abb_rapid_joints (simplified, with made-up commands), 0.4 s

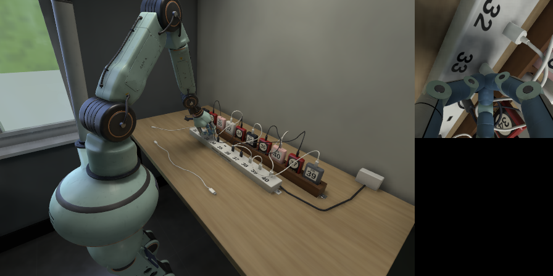R joints -21 30 127 40 -16 -22, 483 144 70, 53 3 -85, 85 0 53, 0, tips 0 -6 146, 5 4 146, -7 7 147. Torso joints 315. Base. Camera -100 -619 556, 53 71 -48, 81 -58 3
MoveAbsJ [-20.6,30.2,127.2,40.1,-16.2,-22.5], v10, fine, tool0;
g_MoveTo 0.0;
Set_thumb [0.0,-6.0,146.2];
Set_index [5.5,4.5,145.9];
Set_middle [-6.9,6.7,147.4];
Set_torso [314.6];
Set_base [0.0,0.0,0.0];

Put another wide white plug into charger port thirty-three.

MoveAbsJ [-20.7,31.8,126.2,39.8,-16.0,-22.1], v30, fine, tool0;
Set_thumb [0.0,0.3,143.5];
Set_index [-3.1,-1.6,141.4];
Set_middle [3.2,-1.5,142.0];
Set_base [0.1,0.0,0.0];
